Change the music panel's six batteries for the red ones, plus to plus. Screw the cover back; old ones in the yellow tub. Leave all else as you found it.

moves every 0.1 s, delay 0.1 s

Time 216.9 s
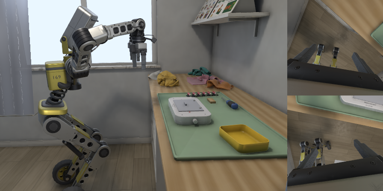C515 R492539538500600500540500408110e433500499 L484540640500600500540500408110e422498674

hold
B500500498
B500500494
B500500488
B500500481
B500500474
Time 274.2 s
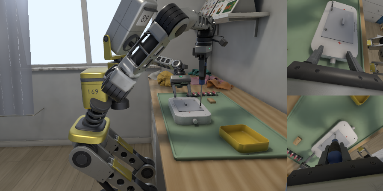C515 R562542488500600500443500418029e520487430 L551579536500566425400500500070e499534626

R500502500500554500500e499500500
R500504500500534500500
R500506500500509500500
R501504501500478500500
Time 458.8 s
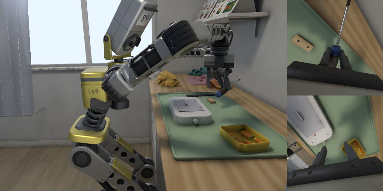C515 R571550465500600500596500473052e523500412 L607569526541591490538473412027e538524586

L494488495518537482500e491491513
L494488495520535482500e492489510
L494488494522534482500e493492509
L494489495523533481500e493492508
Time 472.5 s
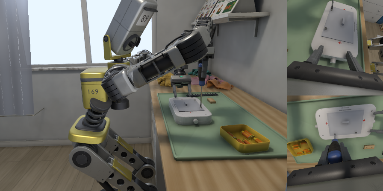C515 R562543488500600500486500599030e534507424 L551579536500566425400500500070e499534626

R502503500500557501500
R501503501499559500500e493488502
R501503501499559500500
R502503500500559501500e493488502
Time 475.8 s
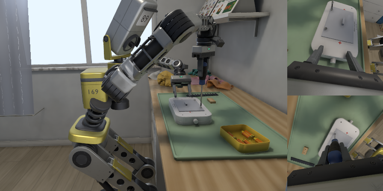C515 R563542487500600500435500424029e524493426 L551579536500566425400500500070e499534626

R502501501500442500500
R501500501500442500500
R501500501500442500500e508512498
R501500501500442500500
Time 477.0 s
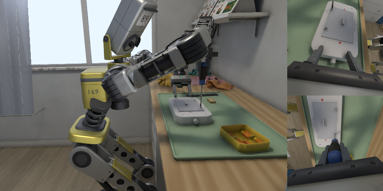C515 R563542488500600500594500533029e534507425 L551579536500566425400500500070e499534626

R500501500500442500500e500501499
R500500500500442500500e500502499
R500501500500442500500e499500499
R500502500500445500500
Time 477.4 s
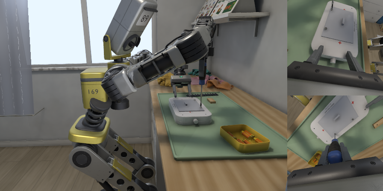C515 R562542488500600500536500593029e534507425 L551579536500566425400500500070e499534626

R500504500500466500500
R501506500500492500500e500502498
R501504500500522500500e497495499
R501503501500546500500e495491500
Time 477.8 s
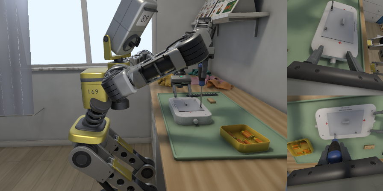C515 R562543488500600500487500599030e535509424 L551579536500566425400500500070e499534626

R502503501500557501500
R502503501500559501500e494489501
R502503500500559501500
R501503500500559500500e493488502
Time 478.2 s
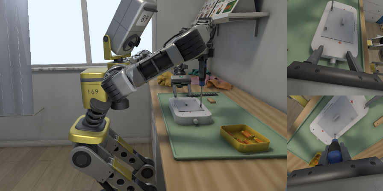C515 R563544488500600500558500581029e533504424 L551579536500566425400500500070e499534626

R501503500500559500500
R501503500499559501500e492487503
R502503500500559501500
R501503500500560501500
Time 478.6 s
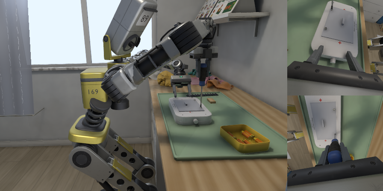C515 R563544488500600500600500508029e529499425 L551579536500566425400500500070e499534626

R501503500500560500500
R501503500500559500500
R501503500500559501500e491488505
R501503500500559501500
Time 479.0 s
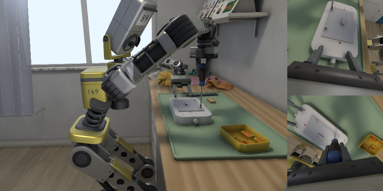C515 R563544488500600500562500422029e525494426 L551579536500566425400500500070e499534626

R501503500500559500500e489486507
R500503500500559500500
R500503500500560500500
R500503500500560500500
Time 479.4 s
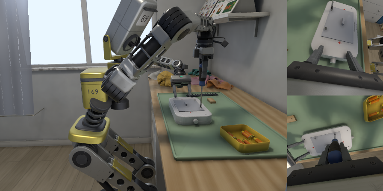C515 R563544487500600500491500400029e522489428 L551579536500566425400500500070e499534626

R501503500500559501500e498498502
R501503500500559501500e501501500
R501503500500560500500e502502499
R500503501500556500500
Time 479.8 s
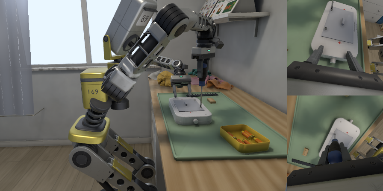C515 R563544487500600500418500443029e520487429 L551579536500566425400500500070e499534626

R500503500500535500500
R501503500500513500500
hold
hold
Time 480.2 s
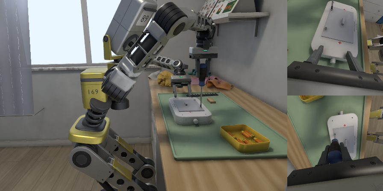C515 R562544487500600500400500492029e519486430 L551579536500566425400500500070e499534626

R501499501
R501496501500497500500
R501495500500477500500
R501498500500454500500e510510493
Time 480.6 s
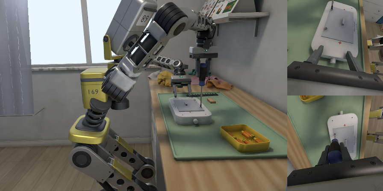C515 R562543488500600500400500490029e519487430 L551579536500566425400500500070e499534626

R502500500500444500500
R501501500500442500500e511513494
R501501500500442500500
R501500501500442500500
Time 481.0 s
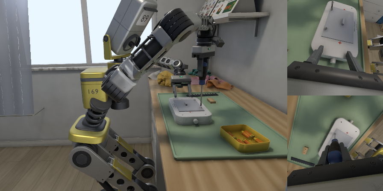C515 R563542487500600500444500417029e525493426 L551579536500566425400500500070e499534626

R502500501500442500500e510512497
R501500500500442500500
R501500500500442500500
R501501501499442500500e508512499
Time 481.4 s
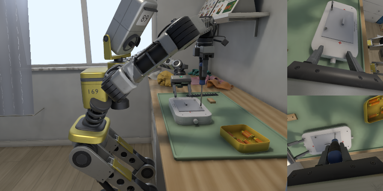C515 R563542488500600501516501401029e528498425 L551579536500566425400500500070e499534626

R501501501500442500500
R500500501500442500500e507511499
R501500501500442500500
R500500501500442500500e506510500
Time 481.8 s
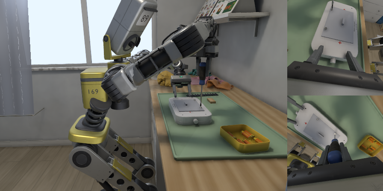C515 R563542488500600500586500449029e532503425 L551579536500566425400500500070e499534626

R500501501500442500500
R500501500500442500500e504507500
R500501501500442500500e500500500
R500500501500442500500
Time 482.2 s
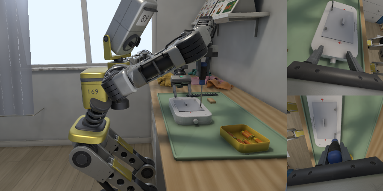C515 R563542488500600500594500533029e534507425 L551579536500566425400500500070e499534626

R500500500500442499500e499499500
R501501500500442500500e499499499
R500500500500442500500e499498499
R500502500500446500500e500500499
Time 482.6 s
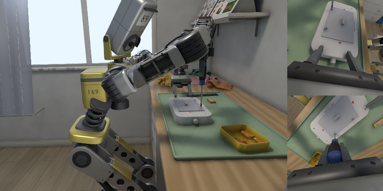C515 R562542488500600500525500597029e534507425 L551579536500566425400500500070e499534626

R500504500500466500500
R501506500500491500500
R501504500500522500500
R501503500500546500500e495491500
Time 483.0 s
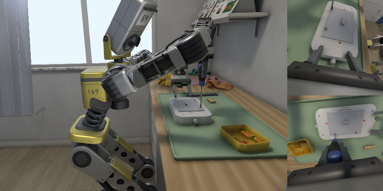C515 R562544488500600500486500599030e535508424 L551579536500566425400500500070e499534626

R502503500500557501500
R502503501500559501500e493488502
R502503501499559501500
R501503501499559500500e492488502
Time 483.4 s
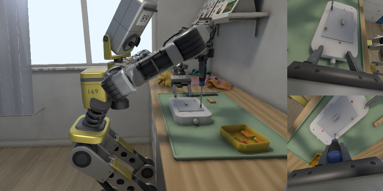C515 R563544488500600501558499582029e532504424 L551579536500566425400500500070e499534626

R501503500500560500500
R501503500500560500500e492487502
R502503500500559501500
R502503500500559501500
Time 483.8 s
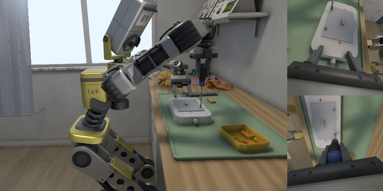C515 R563544488500600500600499508029e529499425 L551579536500566425400500500070e499534626

R501503499500560501500
R501503500500560500500e491489504
R500503500500559500500
R501503500500559500500e489486507
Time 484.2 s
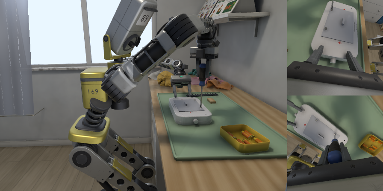C515 R563544488500600500570500429029e526494426 L551579536500566425400500500070e499534626

R501503500500559501500
R501503500500560501500e489486508
R500503500500560500500e493492505
R500503500500559500500e498498501
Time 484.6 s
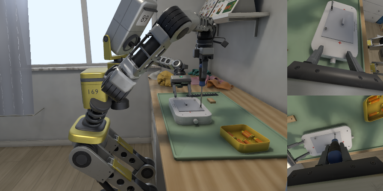C515 R563544487500600500490500400029e521488429 L551579536500566425400500500070e499534626

R501503500500559500500e499499500
R501503500500560501500e501500499
R500503500500560500500e500500500
R500503500500555500500e500501499
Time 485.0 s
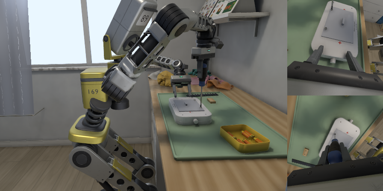C515 R563544487500600500418500443029e520487429 L551579536500566425400500500070e499534626

R501503500500535500500
hold
R501503500500503500500
hold
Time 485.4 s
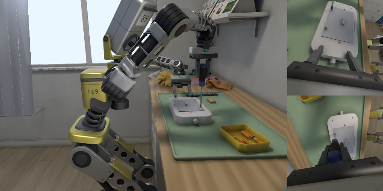C515 R562544487500600500400500492029e520487429 L551579536500566425400500500070e499534626

R501502500
R501499500
R501496500500497500500
R501495500500477500500
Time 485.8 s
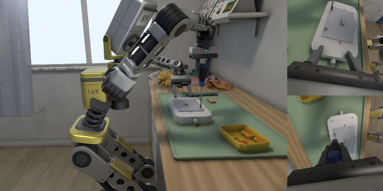C515 R562544487500600500400500492029e520487429 L551579536500566425400500500070e499534626

R502498500500454500500
R502500500500444500500e512514493
R501501500500442500500
R501500501500442500500e510513496
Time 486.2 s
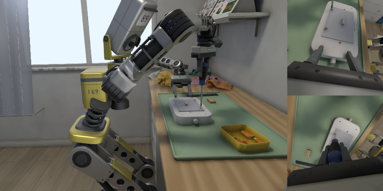C515 R563542487500600500427501432029e523492427 L551579536500566425400500500070e499534626

R501501500499442500500
R501500501499442500500e509512498
R501501501500442501500
R501500501500442501500e509512498
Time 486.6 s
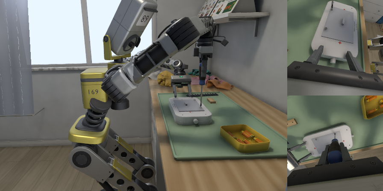C515 R563542488500600500516500401029e529499425 L551579536500566425400500500070e499534626

R501500500500442500500
R501500501500442500500e507511498
R501501501500442500500
R501501501500442500500e506510500
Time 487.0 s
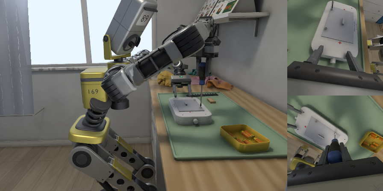C515 R563542488500600500580500440029e532503425 L551579536500566425400500500070e499534626

R500501501500442500500
R500500501500442500500
R500500501500442500500e501502500
R500500500500442500500e499499500
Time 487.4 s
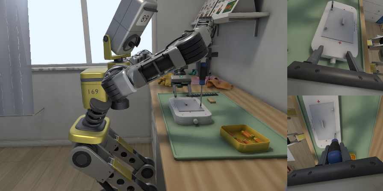C515 R563543488500600500597500522029e535508425 L551579536500566425400500500070e499534626

R500500500500442499500e499499499
R500501500500442500500e500500499
R500500500500442500500e499498500
R500501501500442500500e499499500
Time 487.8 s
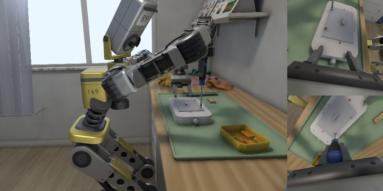C515 R562542488500600500546500589029e534507425 L551579536500566425400500500070e499534626

R500502500500446500500
R500504500500466500500
R501506500500491500500
R501504501500522500500e497495499
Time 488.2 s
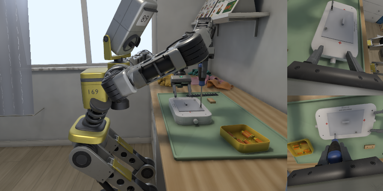C515 R562544488500600500485500599029e535509424 L551579536500566425400500500070e499534626

R502503500500546501500e495490500
R502503500500557501500
R502503500500559501500e494489501
R501503501499559500500
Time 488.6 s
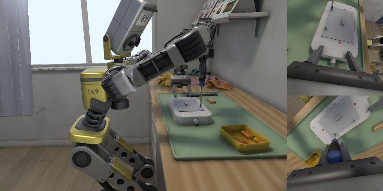C515 R563544488500600501549499587029e534506424 L551579536500566425400500500070e499534626

R501503501499559500500e493488502
R502503500500559501500
R502503500500559501500e492488502
R501503500500560500500
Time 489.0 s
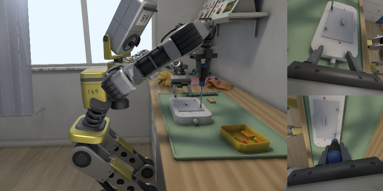C515 R563544488500600501598500519029e531501424 L551579536500566425400500500070e499534626

R501503500499560500500
R501503500500559501500
R501503499500559501500
R501503499500559500500e490487504
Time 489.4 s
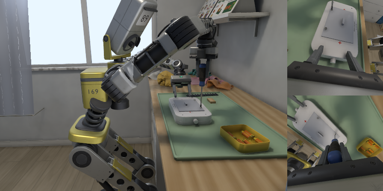C515 R563544488500600500578500437029e527497425 L551579536500566425400500500070e499534626

R501503500500560500500
R501503500500560501500e489486507
R501503500500559501500
R500503500500559500500
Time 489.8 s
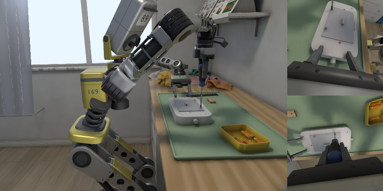C515 R563544487500600500501500400029e523491427 L551579536500566425400500500070e499534626

R500503500500559500500
R500503500500559500500e498498501
R501503500500560501500e501501500
R501503500500560501500e501501500
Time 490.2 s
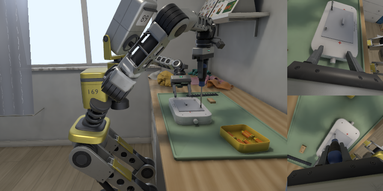C515 R562544487501600500425500434029e520487429 L551579536500566425400500500070e499534626

R500503501500555500500
R500503501500535500500
R501503500500514500500
hold
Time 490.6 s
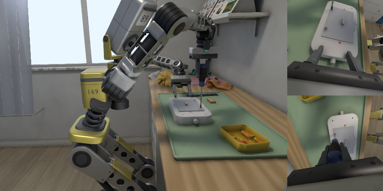C515 R562544487500600500400500492029e519486430 L551579536500566425400500500070e499534626

hold
R501499500
R501496500500496500500
R501495500500476500500
R502498500500455500500
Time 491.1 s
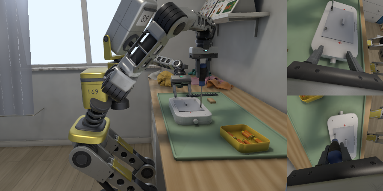C515 R562543487500600500401500485029e520487429 L551579536500566425400500500070e499534626

R502500500500445500500
R501500500500442500500e511513494
R501500500499442500500
R501501501499442500500e510512497
